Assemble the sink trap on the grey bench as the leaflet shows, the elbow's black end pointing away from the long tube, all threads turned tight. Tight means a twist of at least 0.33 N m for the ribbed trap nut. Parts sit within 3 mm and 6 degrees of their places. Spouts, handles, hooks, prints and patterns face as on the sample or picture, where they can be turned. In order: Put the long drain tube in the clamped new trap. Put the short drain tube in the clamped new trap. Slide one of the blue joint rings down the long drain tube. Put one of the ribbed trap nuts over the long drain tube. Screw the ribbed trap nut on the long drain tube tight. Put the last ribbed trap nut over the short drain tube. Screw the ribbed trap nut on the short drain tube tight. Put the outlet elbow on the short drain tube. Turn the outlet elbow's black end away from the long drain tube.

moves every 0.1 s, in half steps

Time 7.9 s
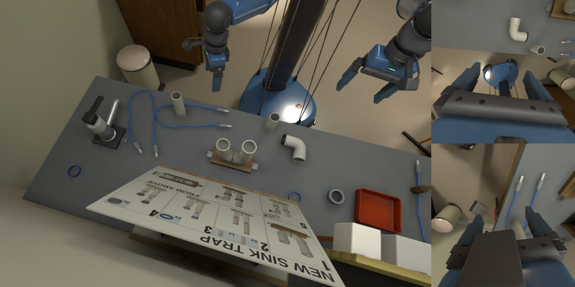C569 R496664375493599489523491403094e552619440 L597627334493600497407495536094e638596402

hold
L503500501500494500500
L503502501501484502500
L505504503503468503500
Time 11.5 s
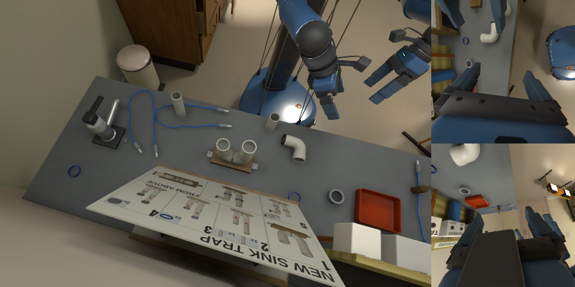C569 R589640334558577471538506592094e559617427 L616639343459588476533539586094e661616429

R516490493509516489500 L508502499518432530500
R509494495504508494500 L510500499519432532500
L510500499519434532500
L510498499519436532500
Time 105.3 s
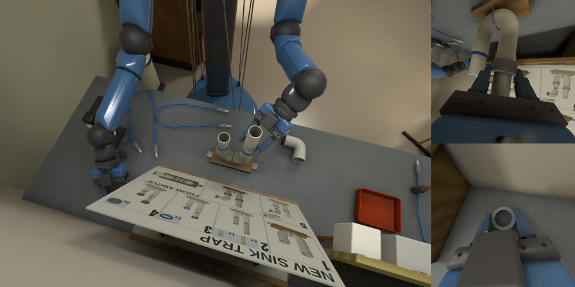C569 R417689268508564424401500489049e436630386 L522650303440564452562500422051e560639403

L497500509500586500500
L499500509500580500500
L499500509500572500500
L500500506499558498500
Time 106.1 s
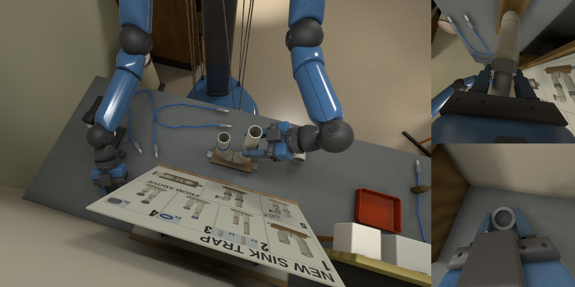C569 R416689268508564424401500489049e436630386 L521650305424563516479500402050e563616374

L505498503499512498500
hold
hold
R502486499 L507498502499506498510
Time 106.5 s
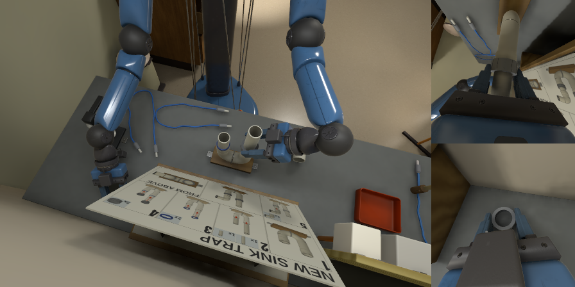C569 R417689268508564424401500489049e436630386 L521650305425564520475500403049e563615373

R503470501 L509498501
R503450503 L516492499
R508432506500498500500 L530482495
R529422518499496498500 L551466488
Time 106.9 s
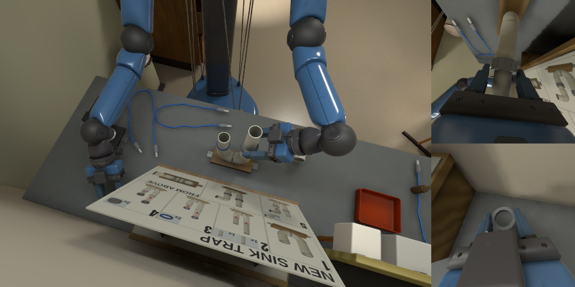C569 R417679269509564424401500489049e437632389 L523648304426564520474500404059e564614372

R551422534497494499500 L556464486501502497500
R562428549496492499500 L556468486509492495500
R567438558497490499500 L553478487516478491500
R568446562500490500500 L543498490529462484500
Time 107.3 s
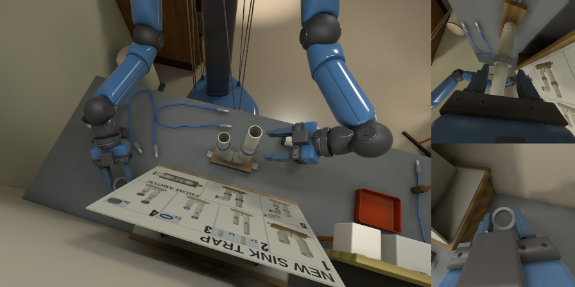C569 R430664278513563423401500483049e443639400 L536641301427565519481507402059e569609369

R571448563500490500500 L534518493538448481500
R575450562500488500500 L526528496541442483500
R578452559503488501500 L524530496541440484500
R582454553503488501500 L524528496541438484500
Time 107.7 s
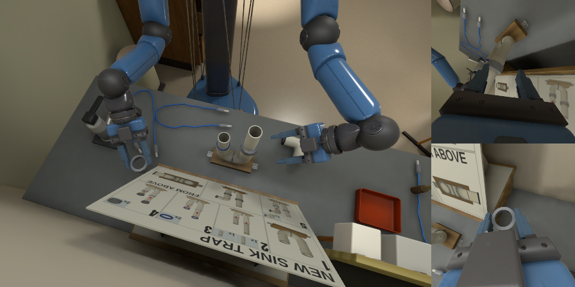C569 R446652292518564425403500476049e448644409 L542646300430570509524536410059e571614373

R587454547503486501500 L523528499540438487500
R592456537503482501500 L521528501539436490500
R598458529503482501500 L521526501539436491500
R602460522502480499500 L521524501538436494500
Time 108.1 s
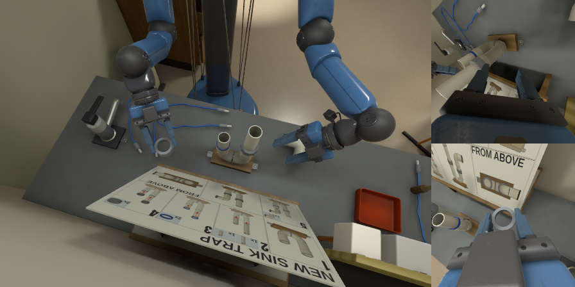C569 R465643301525565429406499465049e452644412 L547652300434575498564555446059e572620379

R605464518502478499500 L522522503536434495510
R607468518500478500500 L523522505535434497500
R605470518499480498500 L521520506535434499500
R600478518499480498500 L521520508534432502500
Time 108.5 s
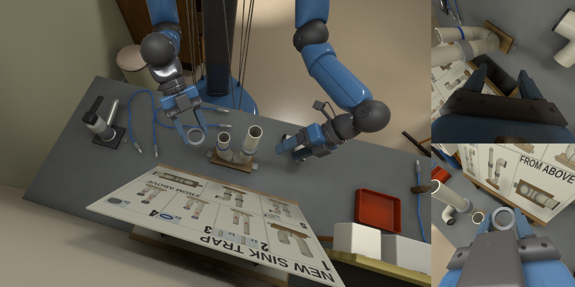C569 R489635305536566434413499451049e457643408 L552657300440579487580560500069e572626385

R592486518499480498500 L522518510533432504500
R573504516499484498500 L522516510531432505500
R548518512499490498500 L522514510530432507500
R523522507499494498500 L523514512528432510500
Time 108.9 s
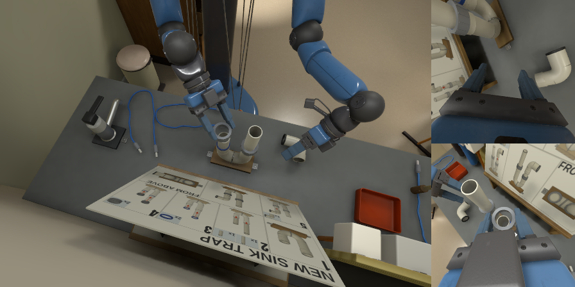C569 R505636308544565438419500441049e461643408 L557661302446581477563557553069e572631392

R505518503 L523512513528430510500
R500510500 L523510513527430512500
L524510515526432515500
L526510515524430515500
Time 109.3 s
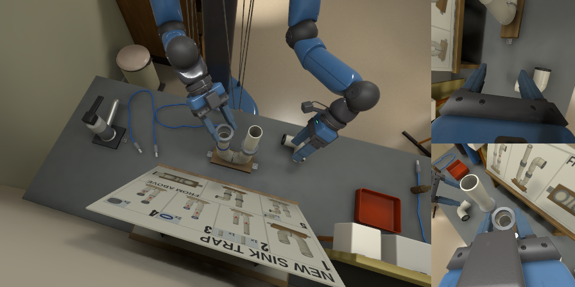C569 R506638308545565439420500440049e461643409 L562663305453582468526548584069e571636400

L526508517522430516500
L525506519521430518500
L525506519521430520500
L525506519519430521500
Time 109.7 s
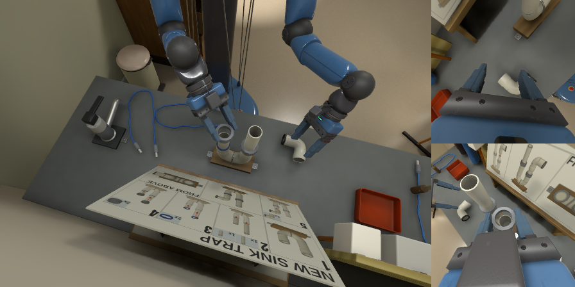C569 R506638308545565439420500440049e461643409 L568665309463583458466530589069e570640408

L526506521518430522500
L526506521514432525500
L526506521512432525500
L523508520512434525500
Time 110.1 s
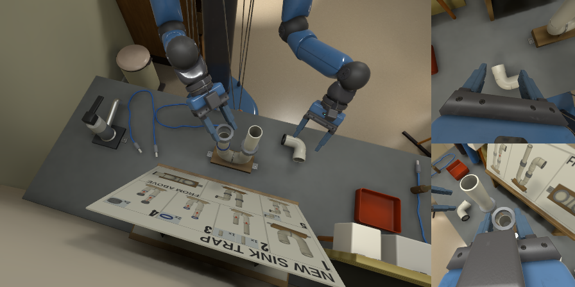C569 R506638308545565439420500440049e461643409 L574667314472582451422510561069e569643416

L520512517510440524500
L513522506506456519500
L506532498504472511500
L501528491502486506500
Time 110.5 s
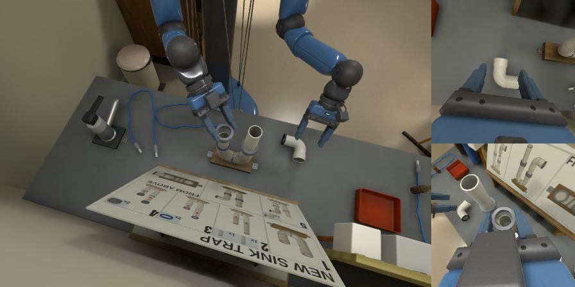C569 R506638309545565439420500440049e461643409 L577671316478581446405495531069e568645421

L498520492
hold
L498502501
hold
hold
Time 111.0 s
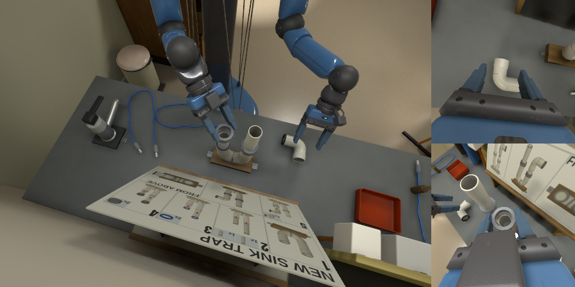C569 R506638308545565439420500440049e461643409 L577674314478581446404494529069e567645421

R500508500497500499500
R500516500
R500518500
R500516500
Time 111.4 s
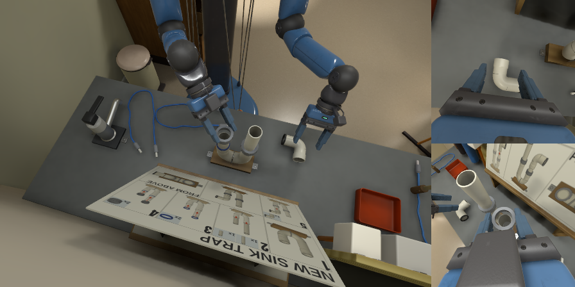C569 R506641308546564438420500440049e460644411 L577674314478581446405494529069e567645421

R500518500
R500520500
R498520501
R499520503
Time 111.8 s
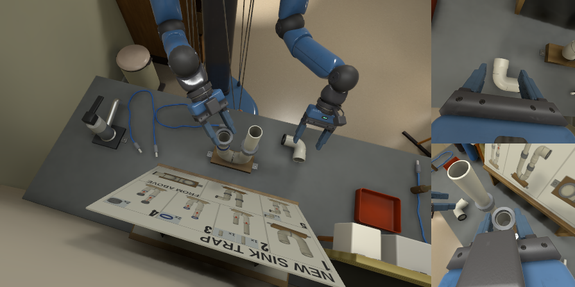C569 R506646308546564438420500440049e460645413 L577674314478581446405494529069e567645421

R500518500
R500514500
hold
R500502500
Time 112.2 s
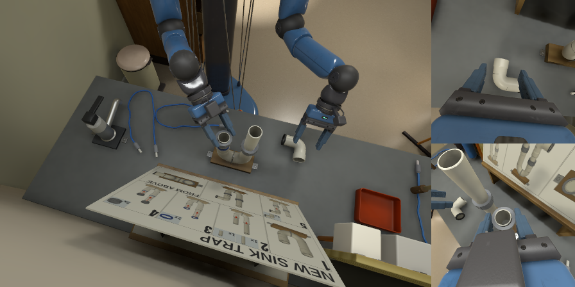C569 R506649308546564438420500440049e459645415 L577674315478581446405494529069e567645421

hold
hold
R499504503
R499510504
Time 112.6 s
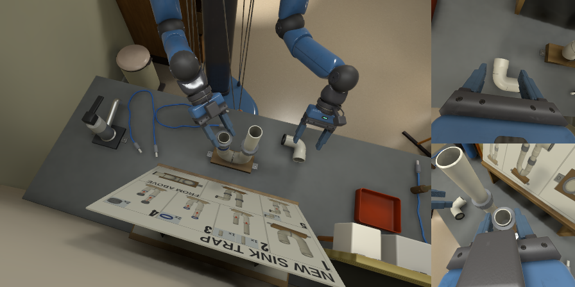C569 R506650308546564438420500440049e459645415 L577674314478581446405494529069e567645421

R499514503
R501514502
R500514500
R500514500
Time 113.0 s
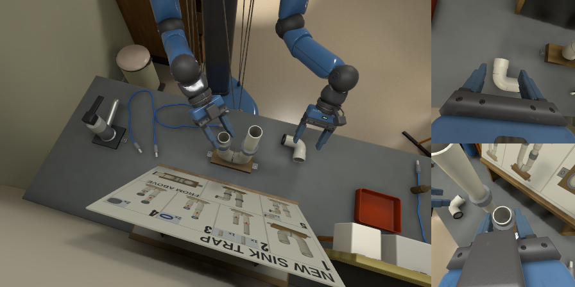C569 R506652309546564438420500440049e459645416 L577674315478581446405494529069e567645421

R500510500
R500504500
R500502500
R498504501
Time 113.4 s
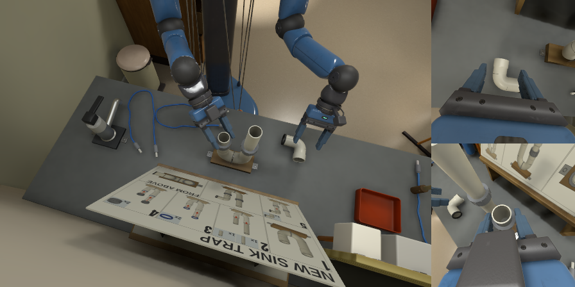C569 R506654309546564438420500440049e459646417 L577674314478581446405494529069e567645421

R498504501
R500504500
R501504502
R501504502
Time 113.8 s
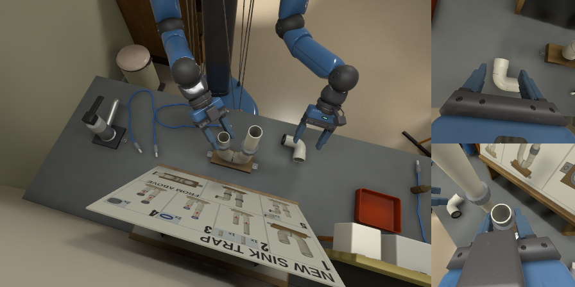C569 R506655309546564438420500440049e459646417 L577674314478581446405494529069e567645421

R500504500
R500504500
R500504500
R500506500
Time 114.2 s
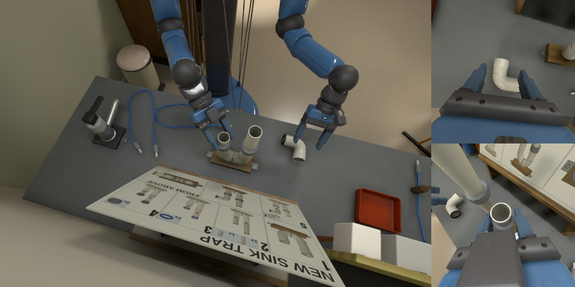C569 R506656309546564438420500440049e459646417 L577674314478581446405494529069e567645421

R500508500
R501508502500502500500
R499504503500512500500
R498502501500524500500
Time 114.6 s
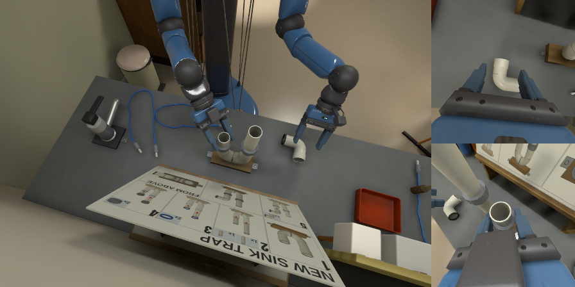C569 R506657308542564435416500446049e459646418 L577674314478581446405494529069e567645421

R496504501502544499500
R496504499502564499500
R494504500502572499500
R494504500502572499500 L499500498
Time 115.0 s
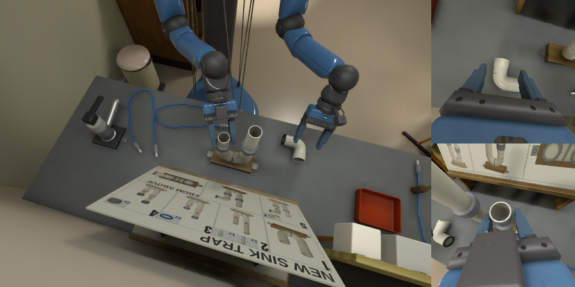C569 R505657308507564423400499490049e462646420 L577674315478581446405494529069e567645421

R494504500502572499500
R492504502502570499500
R492502502500554500500
R494502502500536500510
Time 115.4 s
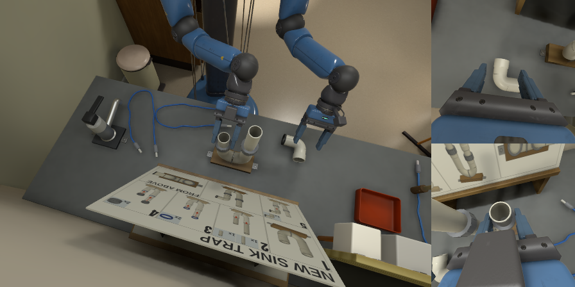C569 R504657308473563428406500535049e472642412 L577674314478581446405494529069e567645421

R494502502500518500500
hold
hold
hold
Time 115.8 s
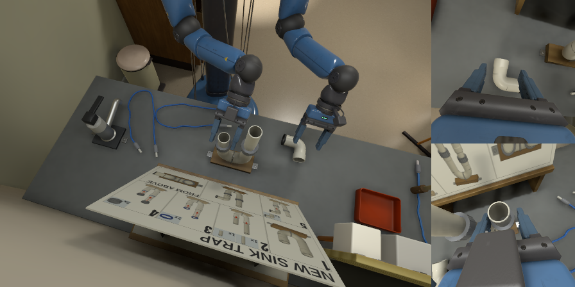C569 R503658308469564429408499539059e474641411 L577674314478581446405494529069e567645421

hold
hold
hold
hold
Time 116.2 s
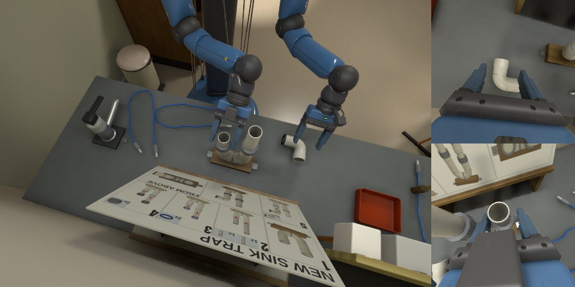C569 R503658308469563429408499539059e474641411 L577674314478581446405494529069e567645421

hold
R502500499
hold
hold
R500500500
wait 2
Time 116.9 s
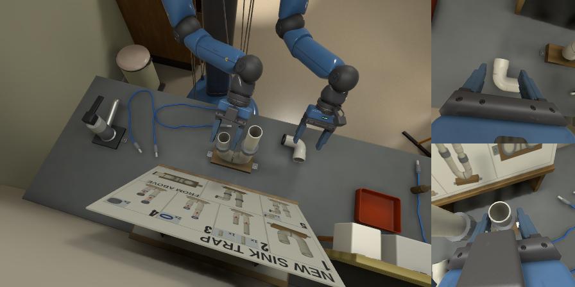C569 R504658308469563429408499539059e474641410 L577674314478581446405494529069e567645421

hold
hold
hold
hold
hold
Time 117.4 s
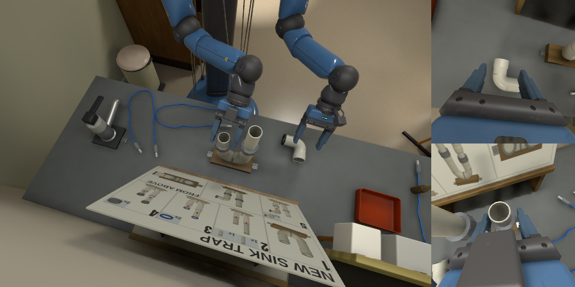C569 R504658308469563429408500539059e474641410 L577674314478581446405494529069e567645421

hold
R500498500500488500500
R502498499500474500500
R502500499500454500500
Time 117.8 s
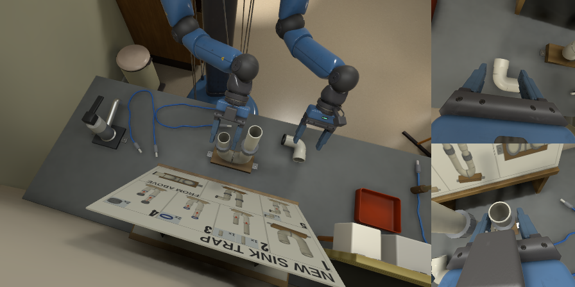C569 R504658308476564427405499530059e472643412 L577674314478581446405494529069e567645421

R504500499500438500500
R504498501499428498500
R505498503499426498500
R504498501500426500500
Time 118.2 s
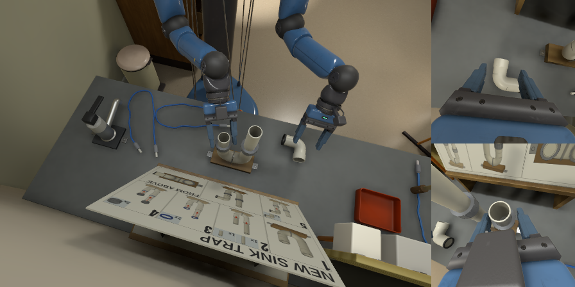C569 R505658308516564425402500479059e462646420 L577674314478581446405494529069e567645421

R504498501500424500500
R507498502500424500500
R508500504498424501500
R506498506498422501500
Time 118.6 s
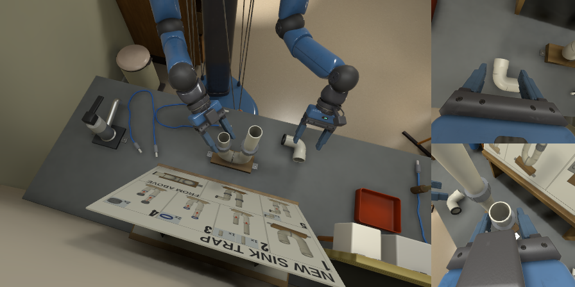C569 R506658308554564445429500430059e458645415 L577674314478581446405494529069e567645421

R504498507500424500500
R504498505500424500500
R502498506500424500500
R502498506500424500500
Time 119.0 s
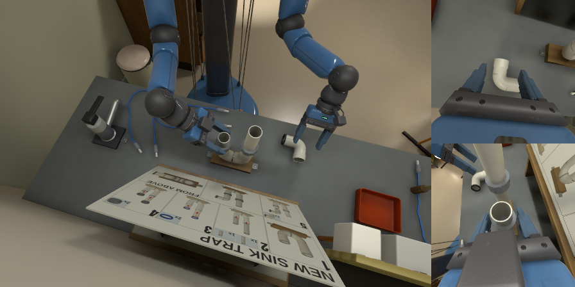C569 R506658310575564484479499402059e456638397 L577674314478581446405494529069e567645421

R502498506500424500500
R500498506501426502500
R498498507501432502484
R498498507500448500500
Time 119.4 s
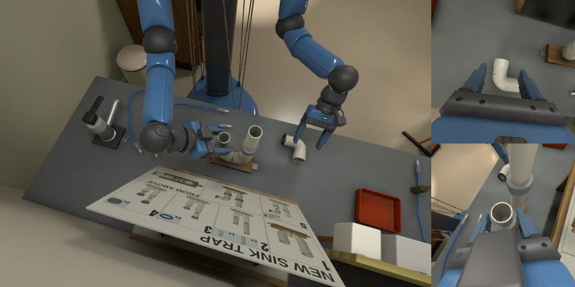C569 R506657311574564522528500404059e458623375 L577674314478581446405494529069e567645421

R499500504500466500500
R499500503498484501500
hold
R499500504501512502500
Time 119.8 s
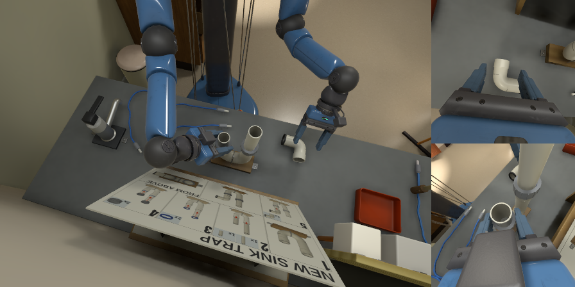C569 R507657311568563537548499413049e459617369 L577674314478581446405494529069e567645421

R499500503501526502500
R500500500500546500492
R500500500500564500500
R499500498500574500500
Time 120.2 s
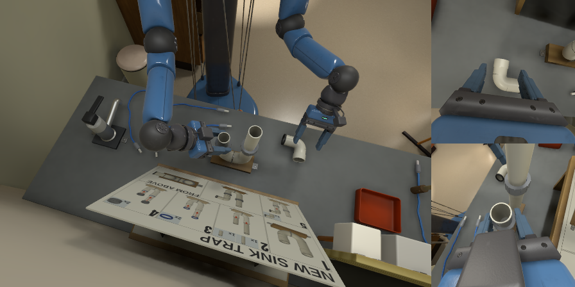C569 R507657310576564513518499402049e457629382 L577674314478581446405494529069e567645421

R497500499500576500500
R497500499502576499500
R497500499502576499500
R497500499502576499500
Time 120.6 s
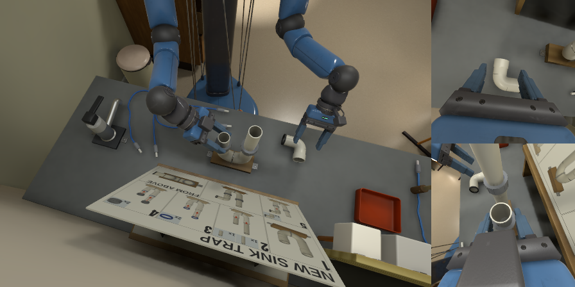C569 R507657309571564470461499408049e457641403 L577674314478581446405494529069e567645421

R496500499502576499500
R496500499502576499500
R494500500502576499500
R494500500502574499500
